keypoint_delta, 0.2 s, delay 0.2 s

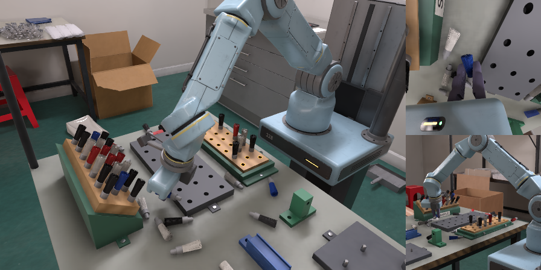R -65 462 497, -24 97 10, 38 0 92, 13. Base. Camera 1307, 2 53 85, 100 -3 0

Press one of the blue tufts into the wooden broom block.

R499498539509501528507501499 B500500501
